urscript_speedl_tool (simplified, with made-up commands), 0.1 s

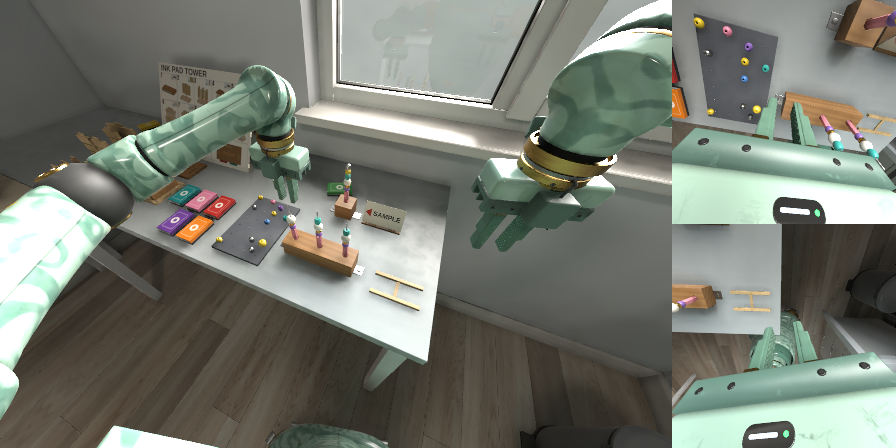R 230 263 204, -1 100 0, 99 1 -14, 26. L -112 344 398, 1 100 0, 92 0 -39, 21. Base. Camera 475, 0 74 67, 100 0 0

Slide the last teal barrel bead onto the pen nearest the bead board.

right: speedl(in_tool([0.000, 0.000, 0.000, 0.00, 0.00, 0.00]), a=5)
right: rq_move(194)
left: speedl(in_tool([0.058, -0.099, 0.171, 0.00, 0.02, -0.49]), a=5)
left: rq_move(206)
set_base([0.000, 0.000, 0.00])
